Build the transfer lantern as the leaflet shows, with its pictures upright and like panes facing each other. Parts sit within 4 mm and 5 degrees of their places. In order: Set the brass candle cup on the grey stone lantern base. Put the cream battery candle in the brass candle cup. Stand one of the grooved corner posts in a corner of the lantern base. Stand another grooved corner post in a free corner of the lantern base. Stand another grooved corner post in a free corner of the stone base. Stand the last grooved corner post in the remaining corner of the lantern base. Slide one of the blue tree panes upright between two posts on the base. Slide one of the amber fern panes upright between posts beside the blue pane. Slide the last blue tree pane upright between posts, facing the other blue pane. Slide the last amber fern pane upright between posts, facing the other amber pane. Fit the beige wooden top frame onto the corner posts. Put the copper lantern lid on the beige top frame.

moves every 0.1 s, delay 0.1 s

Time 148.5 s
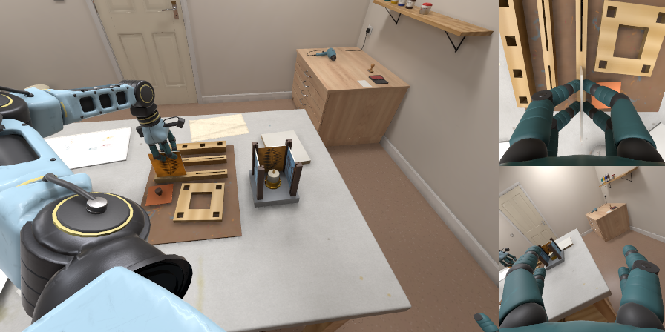C545 R596596265502516599590543491112t519434631i519566631m481566631r481434631e552613153 L435625387514599502511500401000t519506630i519493630m481493631r481506630e408549315 E545545

L529426492
L540426489499500499500
L551432486
L562440484
L570453482499500499500
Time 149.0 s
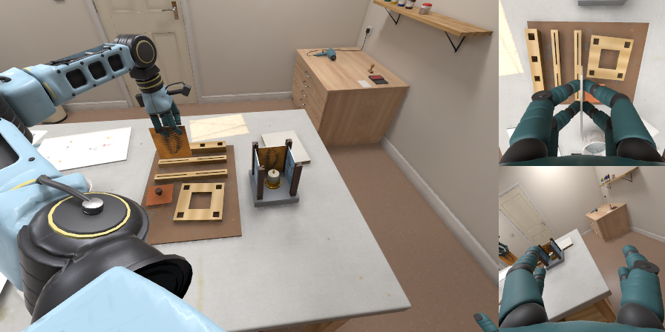C545 R596596265502516599590543491112t519434631i519566631m481566631r481434631e552613153 L447598385514599502511500401000t519506630i519493630m481493631r481506630e407547314 E545545

L576467480499499498500
L578480479
L580490479
L580496479500500498500
L580498479500500498500
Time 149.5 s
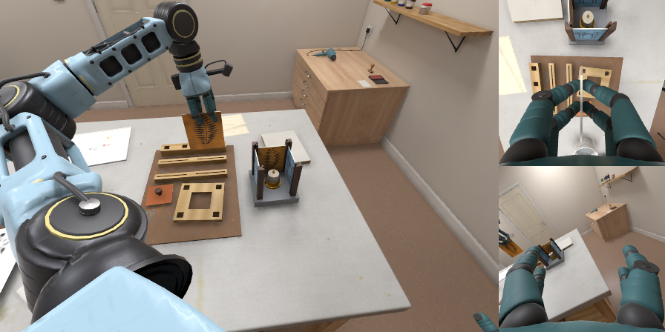C545 R596596265502516599590543491112t519434631i519566631m481566631r481434631e552613153 L476585377515599501512499401000t519506630i519493630m481493631r481506630e416553325 E545545

L579498478
L578498478500499498500e553515528
L574499479500499498500e552511523
L567499481
L555500484500500498500
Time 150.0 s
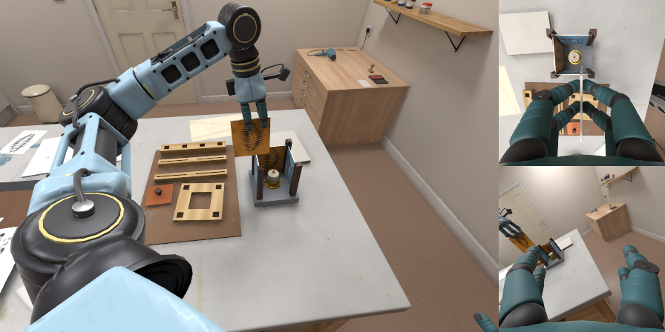C545 R596596265502516599590543491112t519434631i519566631m481566631r481434631e551613153 L507584370517599501513498401000t519506630i519493630m481493631r481506630e436560337 E545545

L541502488
L526505492500500498500
L514509495
L505509497
L501507498
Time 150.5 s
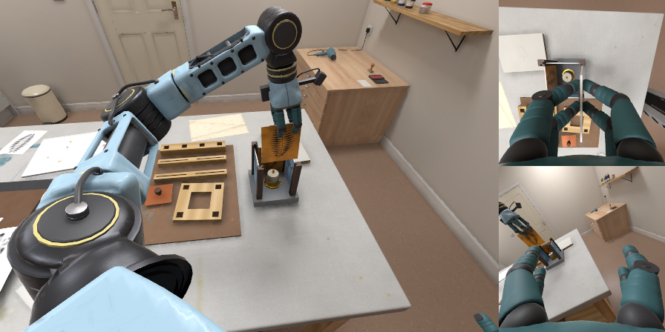C545 R596596265502516599590543491112t519434631i519566631m481566631r481434631e551613153 L524586365518598500513498401000t519506630i519493630m481493631r481506630e448562341 E545545

hold
L500501499
hold
hold
hold
L499499499
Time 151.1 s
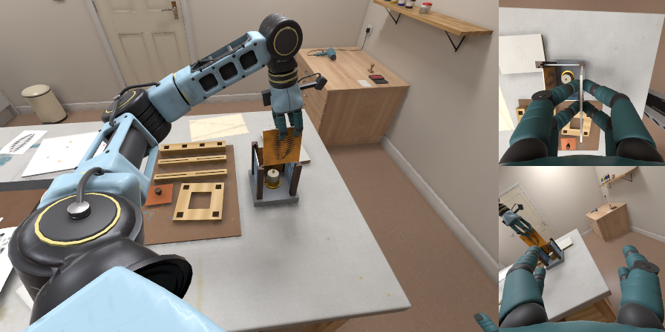C545 R596596265502516599590543491112t519434631i519566631m481566631r481434631e551613153 L524588365519598500513498401000t519506630i519493630m481493631r481506630e448562340 E545545

L498499499
hold
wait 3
L500501498501500500500
L499503498503500500500
L499505498504500500500
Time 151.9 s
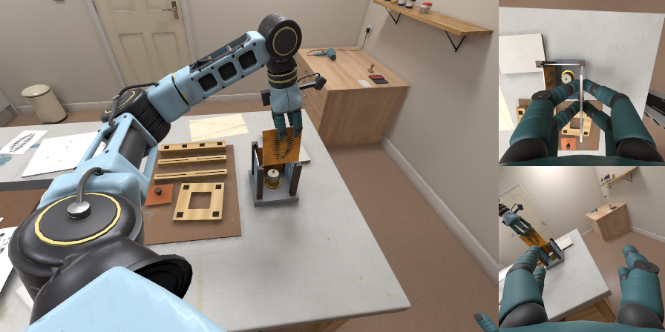C545 R596596265502516599590543491112t519434631i519566631m481566631r481434631e551613153 L524588365519598501513498401000t519506630i519493630m481493631r481506630e447562340 E545545

L499506498
L499506498
L498505499
L497504499
L499504499500500501500
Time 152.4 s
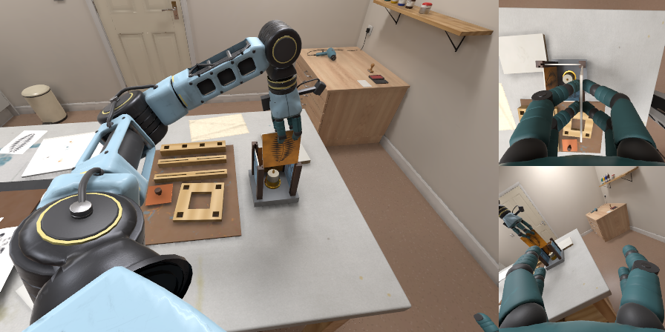C545 R596596265502516599590543491112t519434631i519566631m481566631r481434631e551613153 L524590365519598504513502401000t519506630i519493630m481493631r481506630e446563340 E545545

L501504499500500503500
L504505499499500504500t499480488i500533476m500533476
L504505499499500504500
L504505499500500503500
hold
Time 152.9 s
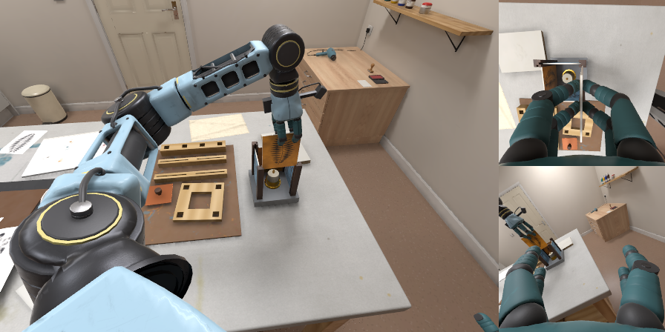C545 R596596265502516599590543491112t519434631i519566631m481566631r481434631e551613153 L524592365515599503513501401000t518506630i519493630m481493631r481506630e448564340 E545545

hold
hold
hold
hold
L500503499
L499507499
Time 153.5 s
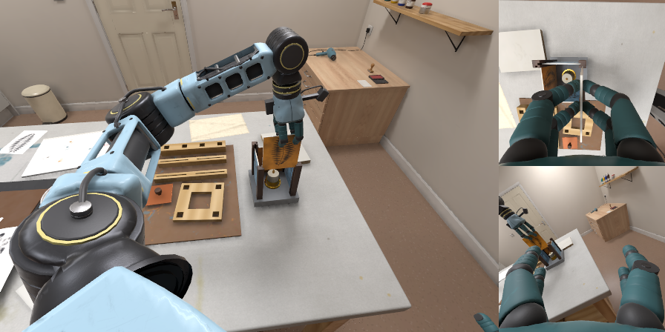C545 R596596265502516599590543491112t519434631i519566631m481566631r481434631e551613153 L525593365514599504513502401000t518506630i519493630m481493631r481506630e449564341 E545545

L499515499
L499523499
L499530499
L499534499
L499535498
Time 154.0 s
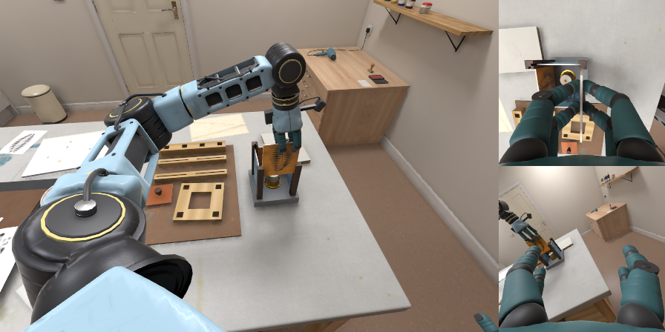C545 R596596265502516599590543491112t519434631i519566631m481566631r481434631e551613153 L525601365514599503513502401000t518506630i519493630m481493631r481506630e448566340 E545545

L500536498
L500536498
L500536499
L499535499
L499532499e498506498
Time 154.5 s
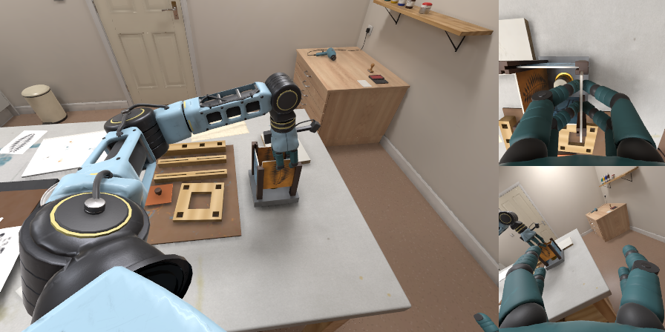C545 R596596265502516599590543491112t519434631i519566631m481566631r481434631e551613153 L525616365514599503513502401000t518506630i519493630m481493631r481506630e446570339 E545545

L499525499
L499517499
L499509499
hold
hold
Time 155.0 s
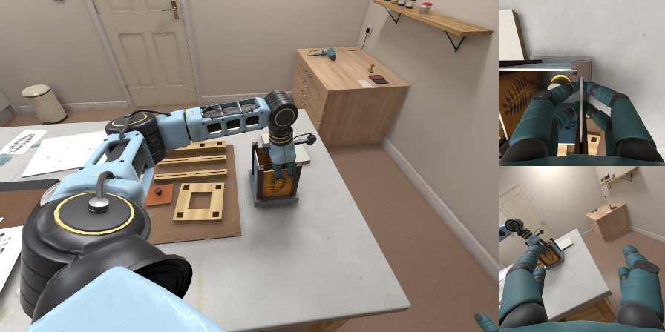C545 R596596265502516599590543491112t519434631i519566631m481566631r481434631e551613153 L525625365514599503513502401000t518506630i519493630m481493631r481506630e445572338 E545545

hold
L500500499t500490495i500518490m500518490r500483491
Lt500499500i500499500m500501500r500501500
Lt500502500i500498500m500498500r500502500
Lt500504500i500496500m500496500r500504500
Lt500508500i500493500m500492500r500507500
Lt500509500i500492500m500492499r500509500
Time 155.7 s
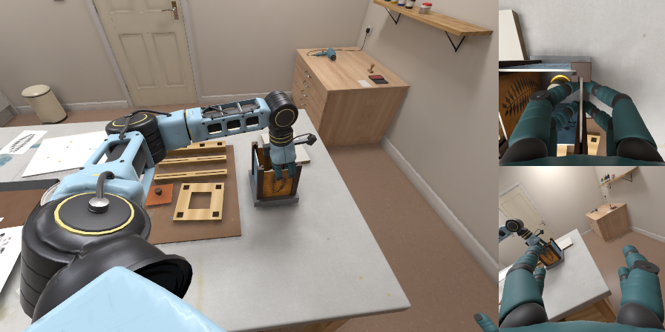C545 R596596265502516599590543491112t519434631i519566631m481566631r481434631e551613153 L525625365514599504513502401003t519509630i519490631m481490631r481509630e445572338 E545545

Lt500506500i500495500m500494500r500506500
Lt500502500m500498500
L499496499
L499490499
L499479499
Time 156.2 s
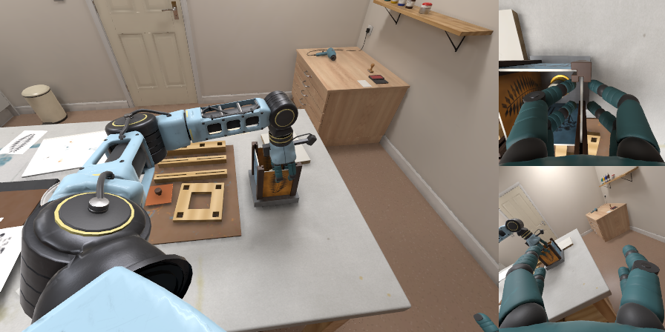C545 R596596265502516599590543491112t519434631i519566631m481566631r481434631e551613153 L525625365514599503513502401016t519516631i519484631m481484631r481516630e445572338 E545545

L499465499500501500500
L495456498500504501500t500513500i500487500m500487500r500513500
L489454498500510501500t500520500i500480500m500480500r500520500
L481462498500518501500t500518500
L471474498499527502500
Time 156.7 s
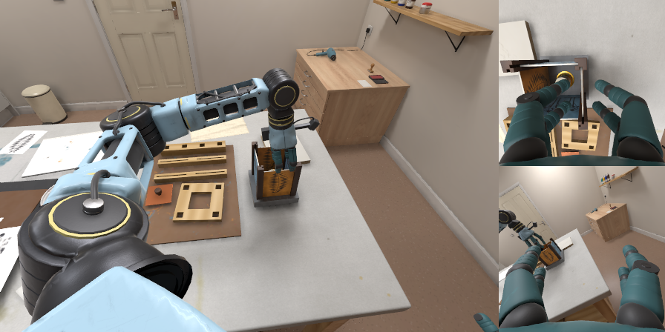C545 R596596265502516599590543491112t519434631i519566631m481566631r481434631e551613153 L523611365514599503507502400042t519530631i519472631m481472631r481528631e444569339 E545545

L461486497499536502500r500505500
L452494497500544503500
L446499496500550503500
L442502496501554503500
L441509495501556504500
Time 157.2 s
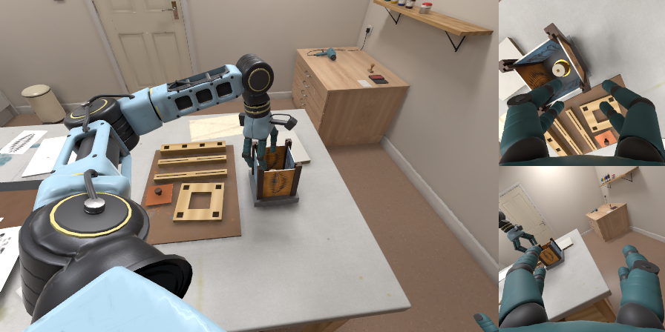C545 R596596265502516599590543491112t519434631i519566631m481566631r481434631e551613153 L507606364511599497454502411055t519536631i519465631m481464631r481536631e433564336 E545545

L441519495501556503500
L442532495501554503500
L445545495501551503500
L452554495502545502500
L460560496502538502500
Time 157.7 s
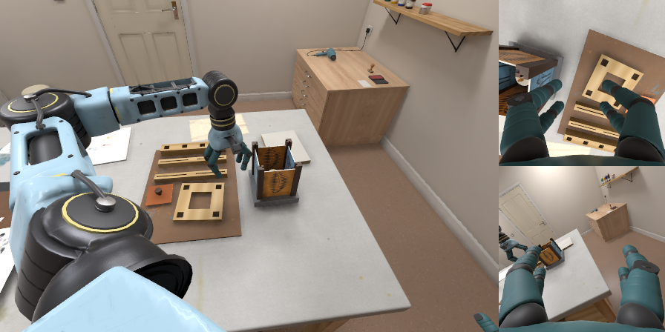C545 R596596265502516599590543491112t519434631i519566631m481566631r481434631e552613153 L484617363503600494406501466055t519536631i519464631m481464631r481536631e419556327 E545545

L470559496502528501500
L480554497501518501500
L488544498501510501500
L495531498
L498519498
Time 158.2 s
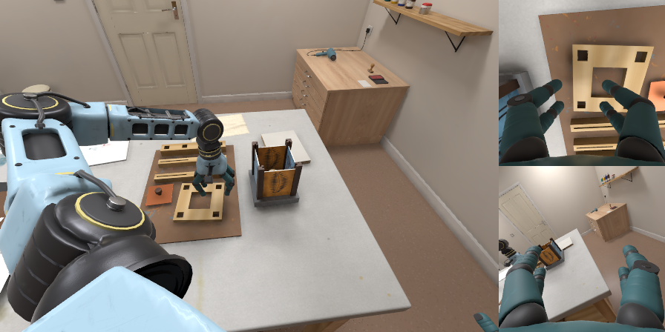C545 R596596265502516599590543491112t519434631i519566631m481566631r481434631e552613153 L474639362500600494400500498055t519536631i519464631m481464631r481536631e416555325 E545545

hold
L500503499
hold
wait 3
L500504498
L499509498
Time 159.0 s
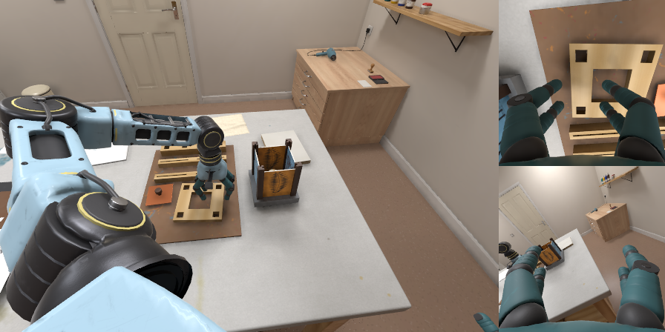C545 R596596265502516599590543491112t519434631i519566631m481566631r481434631e552613153 L474642362500600495400500498055t519536631i519464631m481464631r481536631e416557325 E545545

L499518498
L499524499t500494500i500506500m500506500r500494500
L500524499t500488500i500512500m500512500r500488500
L500519499t500488500i500512500m500512500
L500511499500500499500t500497499i500506499m500506499r500494499
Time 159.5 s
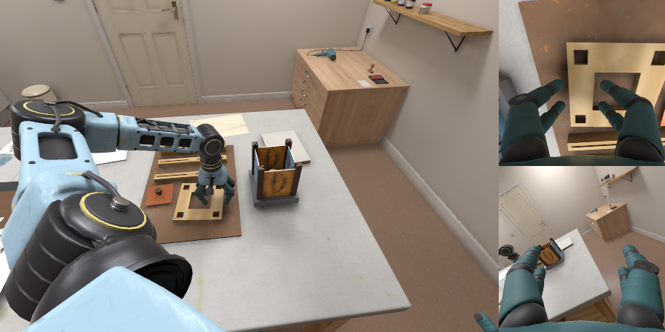C545 R596596265502516599590543491112t519434631i519566631m481566631r481434631e552613153 L474649362500600495400500498046t519531631i519468631m481468631r481532631e418559326 E545545

Lt500490497i500517495m500517495r500484495
Lt500481494i500529489m500529489r500472490
Lt500476491i500536484m500536484r500465485
hold
hold
L500494498t500479492m500534484r500467485
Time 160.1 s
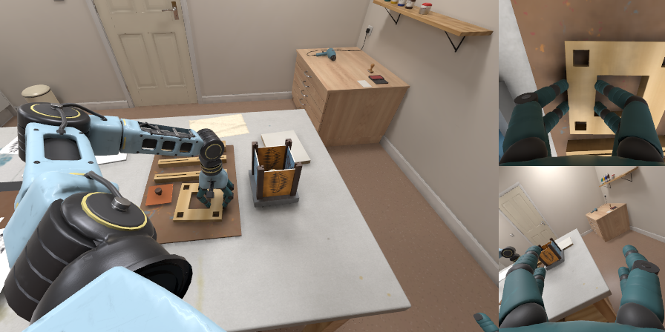C545 R596596265502516599590543491112t519434631i519566631m481566631r481434631e552613154 L474652362501600495400500498034t519524630i519475630m481475630r481524630e418561327 E545545

L500485498
L501469499500501500500
L503453499500502500500
L510438498500507500500
L518428497500513500500
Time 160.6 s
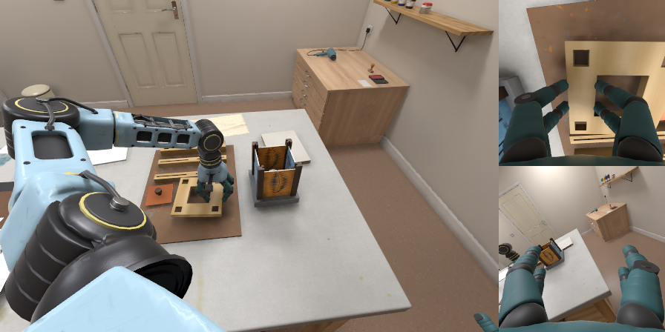C545 R596596265502516599590543491112t519434631i519566631m481566631r481434631e552613153 L474642362501600495400501499034t519524630i519475630m481475630r481524630e417557325 E545545

L529424497500521500500
L540425497500529500500
L550434497499538501500
L557445498500545501500e543524530
L560462498500550501500
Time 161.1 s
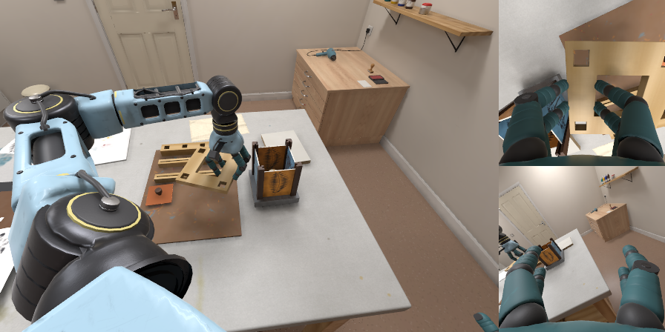C545 R596596265502516599590543491112t519434631i519566631m481566631r481434631e552613153 L488614362499600495406501534034t519524630i519475630m481475630r481524630e419557328 E545545

L560476500500552500500
L558487501500552500500
L554494503501551500500
L548497505501546500500
L541499506501541500500
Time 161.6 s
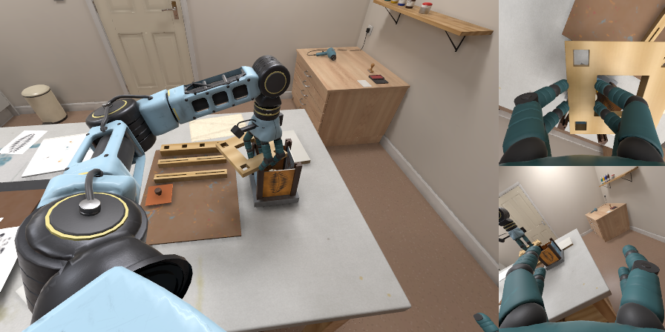C545 R596596265502516599590543491112t519434631i519566631m481566631r481434631e551613153 L511607362496600496451501587034t519524630i519475630m481475630r481524630e440566338 E545545

L531501505501531500500
L522504504501523499500
L513508502501513499500
L506510501501507499500
L502509500
